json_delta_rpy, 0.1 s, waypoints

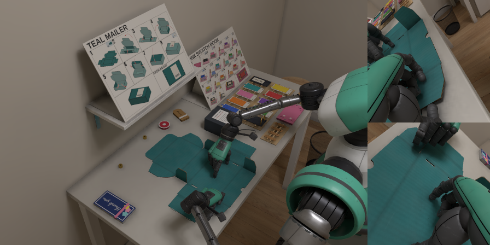R 474 -22 16, 0 1 -100, -1 100 1, 56, tips 15 -3 124, 15 92 126, 7 44 73, -10 41 65, -21 39 59. L 387 155 -1, 1 -13 -99, -2 99 -13, 25, tips 17 -20 105, 16 -76 107, 6 -44 74, -10 -40 66, -22 -40 59. Base. Camera -13 855 1112, 47 -60 -64, -80 -60 -1

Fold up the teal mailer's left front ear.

{"right": {"position": {"x": -0.3, "y": -1.7, "z": -17.0}, "rotation": {"roll": -0.6, "pitch": 0.5, "yaw": 0.1}, "grip": 0.55, "thumb": {"thumb_x": -0.5, "thumb_y": 3.4, "thumb_z": 0.5}, "index": {"index_x": 0.1, "index_y": 0.6, "index_z": 0.2}, "middle": {"middle_x": 0.0, "middle_y": 0.0, "middle_z": 0.1}, "little": {"little_x": -0.5, "little_y": 0.0, "little_z": -0.8}}, "left": {"position": {"x": 1.5, "y": -14.0, "z": -5.8}, "rotation": {"roll": -0.4, "pitch": 0.3, "yaw": -0.1}, "grip": 0.29, "thumb": {"thumb_x": -0.8, "thumb_y": 2.9, "thumb_z": 0.5}, "index": {"index_x": 0.0, "index_y": -0.1, "index_z": 0.1}, "middle": {"middle_x": 0.0, "middle_y": 0.0, "middle_z": 0.1}, "ring": {"ring_x": 0.0, "ring_y": -1.0, "ring_z": -1.4}, "little": {"little_x": 0.2, "little_y": 0.0, "little_z": -0.8}}, "base": {"forward": 0.0, "left": 0.2, "turn_left": 0.0}}
